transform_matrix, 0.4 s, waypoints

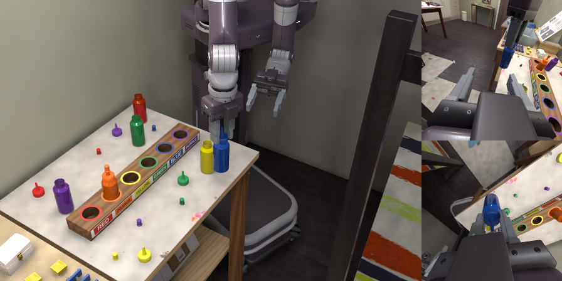R 389 -429 225, 0 -1 -100, -8 -100 1, 32. L 347 -249 212, 52 -82 -26, -84 -54 1, 68. Base. Camera 1171 -1065 997, -62 48 -62, 61 79 0
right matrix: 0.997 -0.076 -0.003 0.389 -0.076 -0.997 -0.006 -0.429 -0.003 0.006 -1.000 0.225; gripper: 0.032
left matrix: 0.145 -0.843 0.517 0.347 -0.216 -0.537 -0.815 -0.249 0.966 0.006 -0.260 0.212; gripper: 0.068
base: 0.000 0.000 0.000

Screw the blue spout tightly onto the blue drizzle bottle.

right matrix: 0.738 0.674 0.000 0.388 0.674 -0.738 -0.006 -0.392 -0.004 0.004 -1.000 0.241; gripper: 0.022
left matrix: 0.141 -0.838 0.527 0.346 -0.222 -0.546 -0.808 -0.249 0.965 -0.004 -0.263 0.212
